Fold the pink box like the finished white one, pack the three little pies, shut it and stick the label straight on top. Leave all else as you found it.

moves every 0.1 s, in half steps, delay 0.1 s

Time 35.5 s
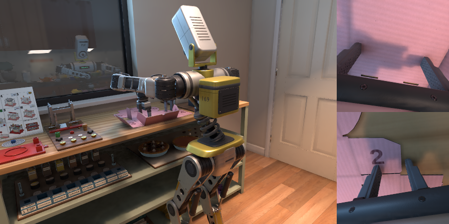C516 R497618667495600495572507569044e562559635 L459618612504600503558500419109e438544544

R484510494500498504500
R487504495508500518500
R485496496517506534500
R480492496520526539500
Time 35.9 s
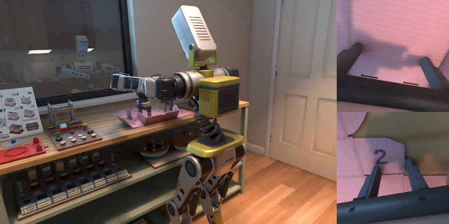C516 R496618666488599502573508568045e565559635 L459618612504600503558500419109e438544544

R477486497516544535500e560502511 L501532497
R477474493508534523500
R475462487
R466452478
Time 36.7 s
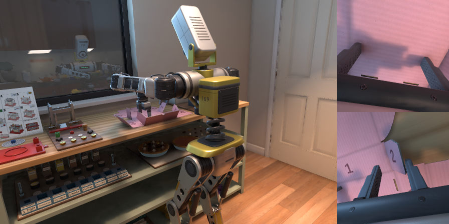C516 R486603661469594515584519551042e574556638 L459618612504600503559500419109e438544544

R454492470478494519488
R456508469473492523500
R456520469474492525488
R460536474478490519500
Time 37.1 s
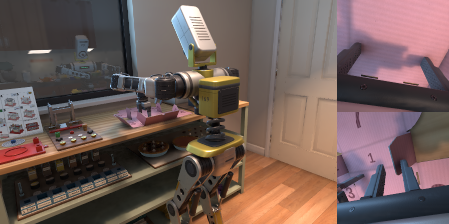C516 R477601654456590497577540551017e570558637 L459618612504600503559500419109e438544544

R464544479483488510493
R473548484487490501500
R480546489492494497500
R487538495e482506493
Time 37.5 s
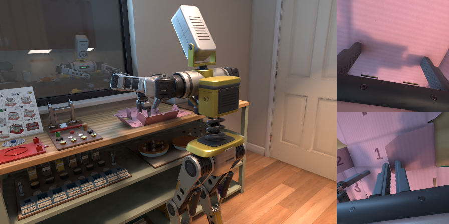C516 R470610649451585483570550551010e565565634 L459618612504600503559500419109e438544544

R494524496499500498510
R511502491502500495500
R534486483502498490524
R559468471503496483500
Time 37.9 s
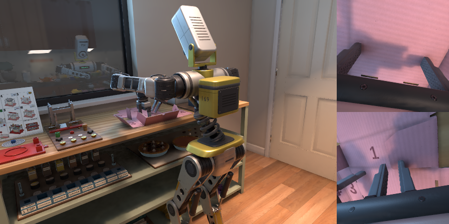C516 R471612646453587483571548551035e564566634 L459618612504600503559500419109e438544544

R582462468506496475500
R600466475507494466500
R615476492507492462500
R616488520508488468500e558468511
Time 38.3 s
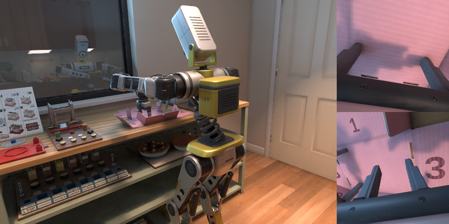C516 R490604640472595486577531556044e575560638 L459618612504600503559500419109e438544544

R613496546507486477500e565474508
R608500559508486483500e565484504
R603506564509488485500e565488499
R588516559508490488500
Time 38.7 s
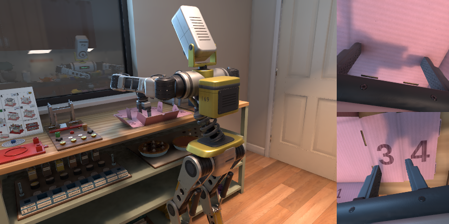C516 R515603649488599491575515565044e589555639 L459618612504600503559500419109e438544544

R570526550505492491500
R544536531502494495500
R521538517501498497500
R506526508
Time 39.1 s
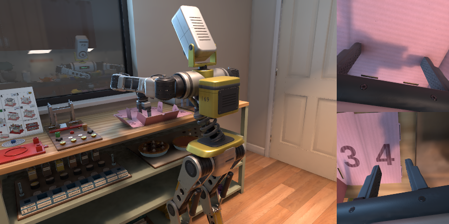C516 R528609657494600494572509569044e599555638 L459618612504600503559500419109e438544544

hold
hold
R493522503
R490540502500498500500
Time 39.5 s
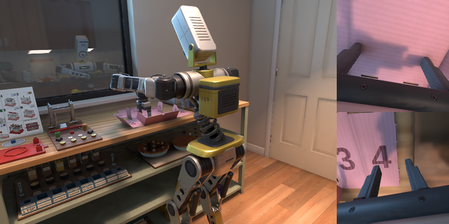C516 R529611658494600495572508569044e600556638 L459618612504600503559500419109e438544544

R489540500
R491528500
R493520499
R493514499
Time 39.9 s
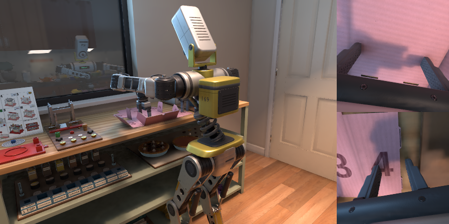C516 R527618657494600495571508570044e599559638 L459618612504600503559500419109e438544544

R487510495
R480510489
R477508488
R483508490500500504500
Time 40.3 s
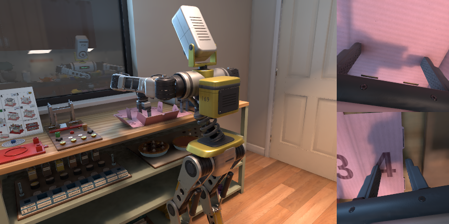C516 R526618657495600496572507569045e597560638 L459618612504600503559500419109e438544544

R487504495508500518500
R487496495516506535500
R481492497520528539500
R478486499516546535500e547496488
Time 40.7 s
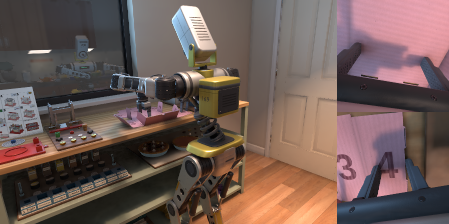C516 R525617656481598506574510566045e603560637 L459618612504600503559500419109e438544544

R478474495508534523500
R477464488
R469458479
R460454474
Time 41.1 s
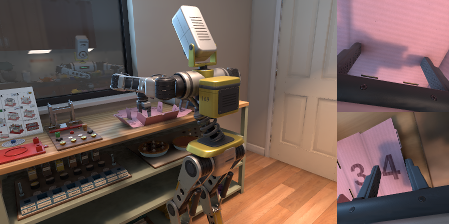C516 R524611657472594518585515551046e610558635 L459618612503600503559500419109e438544544

R450458466492496506500
R446468463488494508500
R447474465483494512500
R446480463481494515500
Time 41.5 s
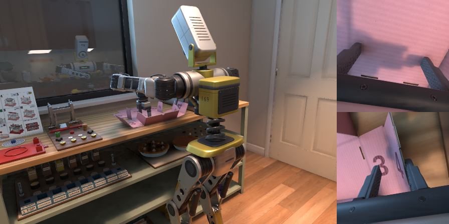C516 R514602650469594513583521552045e604557637 L459618612504600503559500419109e438544544

R449486464477492517500
R450488466477492517500
R456488469479490516500
R462486473482488513500
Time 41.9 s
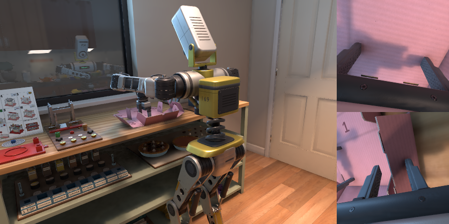C516 R504598642457590496576538552045e599558638 L459618612504600503559500419109e438544544

R466486478484490507500e477498504
R469484481487494501500
R477474488496496495500
R484462494502498490500
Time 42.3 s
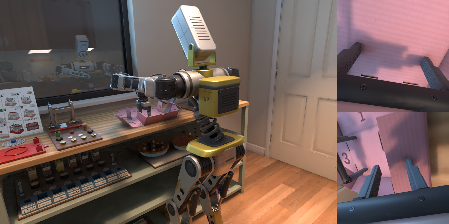C516 R498594637455588484571546553044e594558639 L459618612504600503559500419109e438544544

R488450497503500488500
R486448502506500484500
R471472539516500482500
R458504578525502482500
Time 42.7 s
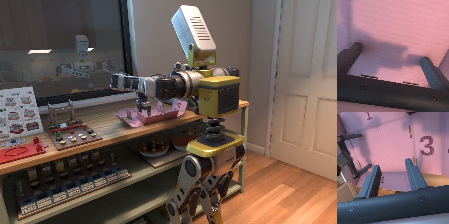C516 R495583637464593488575536555044e586552640 L459618612504600503559500419109e438544544

R453518596529504482500
R453522596529504481500
R456536583524502480500e419482481 Le499516503
R460552568519500478496
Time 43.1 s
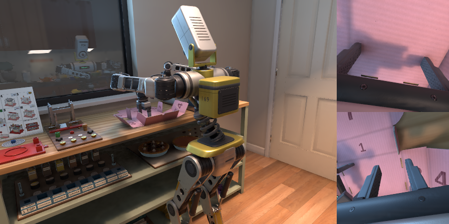C516 R486587656478597508580514558044e570547638 L459618612504600503559500419109e438544544

R471562548512500482500
R480564529502500486500
R489556516498500490500
R494546507495500494484
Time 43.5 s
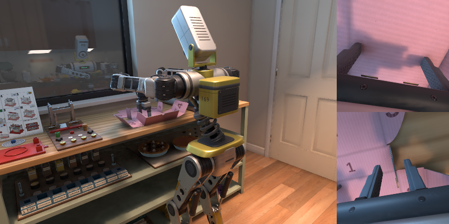C516 R481599664490599513581500559040e555548633 L459618612504600503559500419109e438544544

R495538502
R493532499499500498476
R493520499500500500500
hold
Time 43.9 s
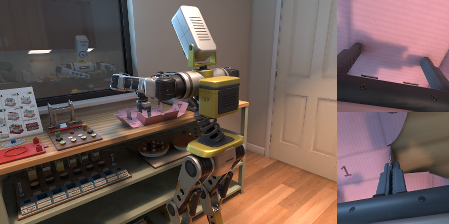C516 R480605663492599511581500559002e551552631 L459618612504600503559500419109e438544544

hold
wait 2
R500508500502500499507
R504502494503500501500
R511496486503500501500
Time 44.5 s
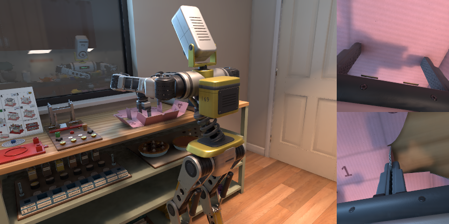C516 R480605663491599512581500559002e551552631 L459618612504600503559500419109e438544544

R518492477503500501500
R523490468503498503507
R527492462503498503500e548490520
R530498458503498503500e549494517
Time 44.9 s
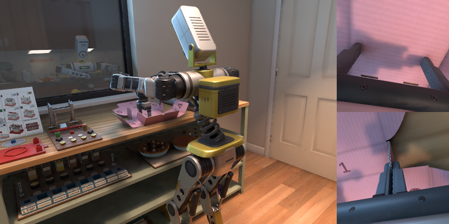C516 R483603659488598517581500558003e559552635 L459618612504600503558500419109e438544544

R530506454503498503500
R529516456503498503500
R528524459503498501500
R525532463503496501500
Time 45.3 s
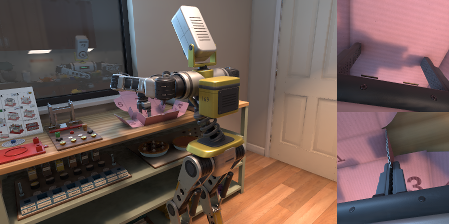C516 R489602651484596523581500558003e569552638 L459618612504600503558500418109e438544544

R521538469503496501500
R515542476503498501500
R512544482501498502500
R508542488500498500500
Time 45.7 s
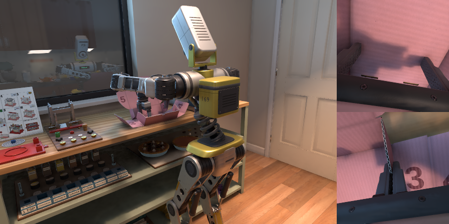C516 R493607645481594527581500558003e575555639 L459618612504600503558500418109e438545544

R503536492500498500500
hold
R498518501
hold
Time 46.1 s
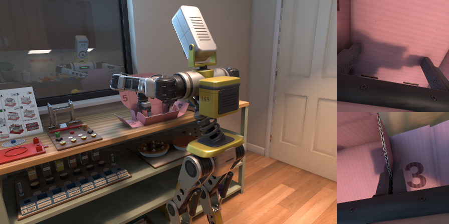C516 R495611643479594529581500558003e577557639 L459618612504600503558500418109e438545544

hold
L500508496497498499495
L500482491
L501438488496500502500e495460489
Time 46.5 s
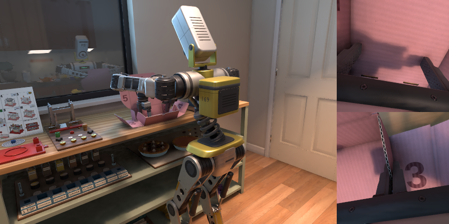C516 R495612643479594528581500559003e577557639 L459618612504600502558500418104e438544544

L499398487497500503500e497440488
L490388478497500503500e492434473
L475400463497500503500
L456438450499500503500
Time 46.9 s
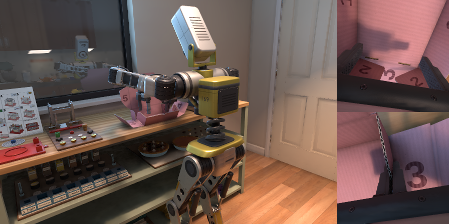C516 R494612643479594528581500559003e577557639 L459600608501600500558500418104e436534540

L446482443
L460516459
L481532482
L495532498
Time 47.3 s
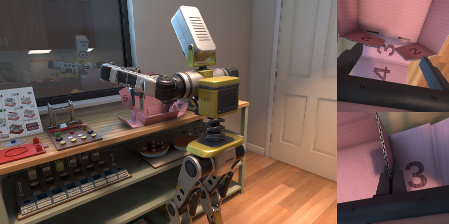C516 R494612643479594528581500559003e577557638 L449593598500600501558500418104e431531528

L496524502498500501488
L496518506
L497520508500500500485
L500524509
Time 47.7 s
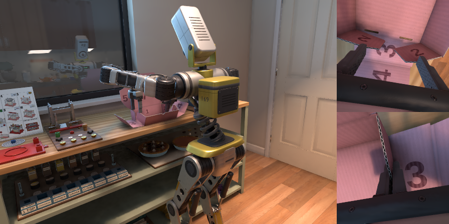C516 R494612643479594528581500559003e577557639 L448598598500600500558500418092e430533529

L500526509500500500486
L503532507
R502508499499500498523 L503530507500498500489
L501532508e503506507
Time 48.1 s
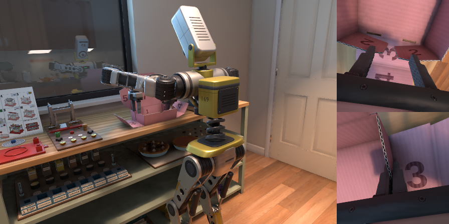C516 R494612643479594528581500559003e577557639 L447600600500600500557500418062e431535531

R498498501 L500532504499500498497
R500480500497500497500
R503456501494500496500
R512430503489502494500e504460505
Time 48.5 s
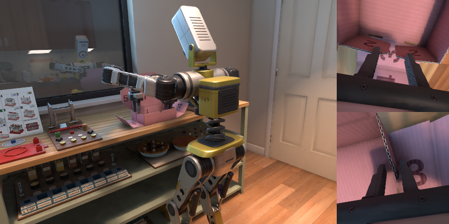C516 R495611642480594527581500559026e576557639 L448601601499600501558501419046e431534531

R525416506485502496504e520454506
R553432525482500504500e564472506
R580460541481500511500e602494503
R595486552481500515500e622502494
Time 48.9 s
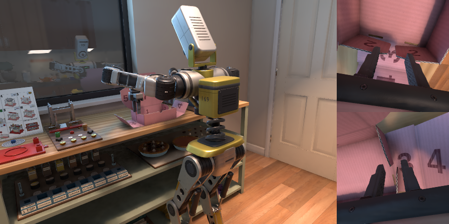C516 R501595644481597518581505558030e583549640 L448601601499600501558501419046e431534531

R594500554481500517500
R585502552483500516500
R574504543486500513500
R557502534490500511500
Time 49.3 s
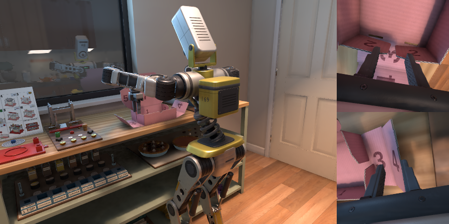C516 R522593655469595505579523557030e608551637 L448601601499600501558501419046e431534531

R537502525493500508500
R517504514
hold
hold
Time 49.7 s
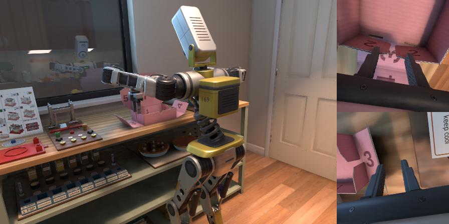C516 R531593660463593500577531555030e617551633 L448601601499600501558501419046e431534531

R489538505499498498500 L502530499490500491500
R479568507499496498500 L503532497483500486491
R470558496498496501500 L503534497480502485500
R465524481 L501528497481502487500
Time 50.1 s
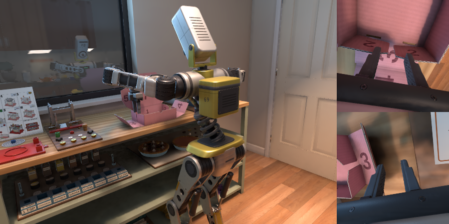C516 R529600660464593499577530556030e615554634 L448602600504600496558494419035e432536533

R463496475 L499528498487500490500
R460482474499500498533
R458482475e472490510
R456490476500500500540
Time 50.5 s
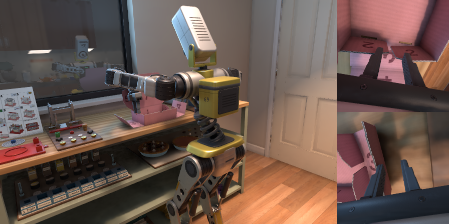C516 R522601655463593498576531557029e611555635 L449602600509599489558485420036e433537536

R450496472503500501521
R441498467503502503513
R439504466503502503500
R442508469
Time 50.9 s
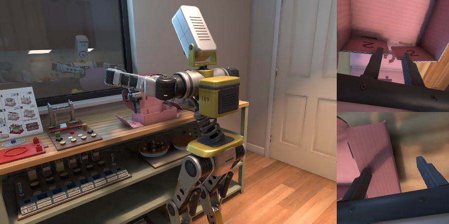C516 R512599648462593500576531557082e603554638 L449602600509599489558485420035e433537536

R448514471503502501500
R451518474503502503494
R454514475507502501500
R458510479510502498472e458494504
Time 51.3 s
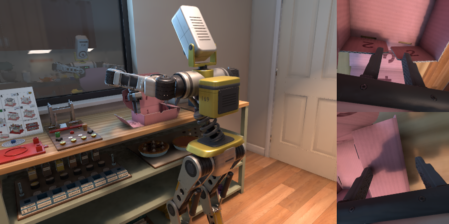C516 R501600641461592503576531557076e594556639 L449602600510599488557485420035e434537537

R465508485514502496500
R474514492515504493500
R482514495509502496500
R488512499
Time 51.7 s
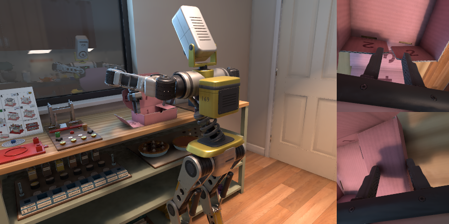C516 R494601637463592512578524558049e585555639 L449602600509599488557485419035e434537537

hold
hold
R491520504510500498500 L497530499501500502500
R490530507524502494496 L496532500508500507494
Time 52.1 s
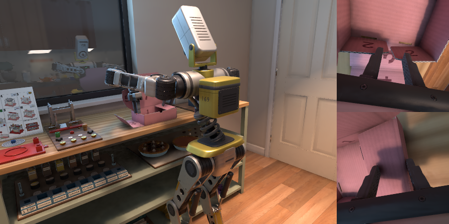C516 R494601637464592515578522558049e584555639 L449602600508599489558486419036e433537536

R494540511531502491500 L496534500511502510500
R498552514531504491492 L496534500510500509500
R498560516527504492500 L499532498505500502500
R502572519523502492487
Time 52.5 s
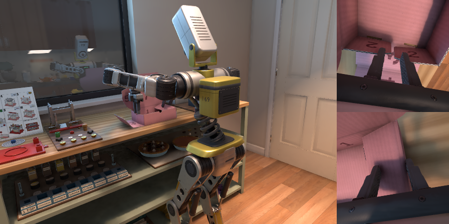C516 R493601637465587535579508560046e581554639 L448603601500600501558501419028e432536533

R508582523514502492500 L501530497494500496500
R493508508499500498500 L493508508499500498500
R493508508496500495500
R489508505499500498504
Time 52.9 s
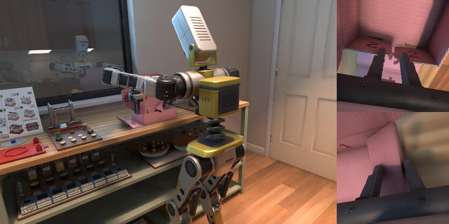C516 R493601638463584540579506561034e581555639 L447602602499600503558503418029e431536532

R498504501501500497500 L501510497497500499500
hold
L502510499497500499507
R498500501495502502500 L500508496497498497500
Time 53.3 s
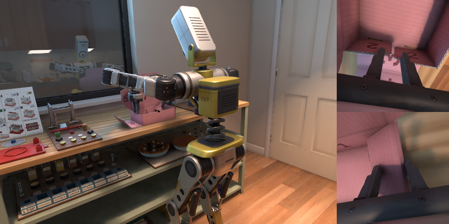C516 R492602638464584540579505561043e580555639 L447602602499600502558502418030e431536532

R494498501489502505500 L497508493494496496500
R492498501486502504500 L493510490
R495498502490500502500 L491510489497498499500
R496500502495500502500
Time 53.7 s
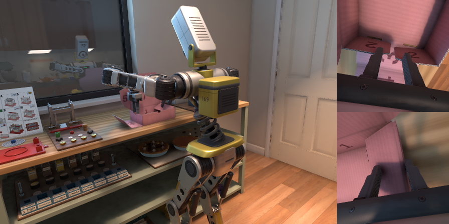C516 R491602638462586534580511559043e581556639 L446602601500600500559500419036e431535532

L498512495
L501516497
L501520497
L501520497
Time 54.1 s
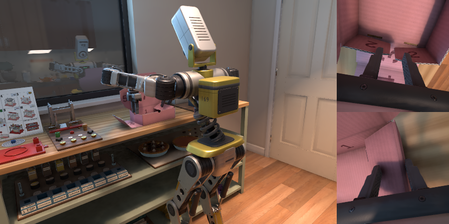C516 R491601638461586533580513559043e582556639 L445602601500600500559500420036e431536531

hold
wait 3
R499500498
hold
R499500498
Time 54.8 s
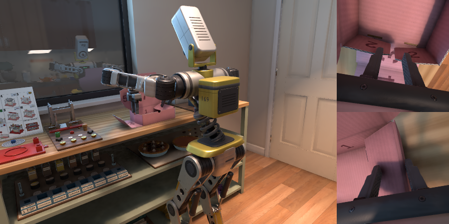C516 R491601638461586533580513559043e582556639 L445602601500600500559500420036e431536531

hold
hold
hold
R498504501
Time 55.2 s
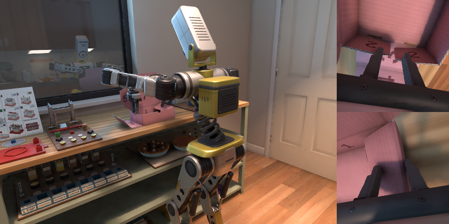C516 R491601638461586533580513559043e582556639 L445602601500600500559500420036e431536531

R496510502
R495514502
R495516502501498497500
R495514504
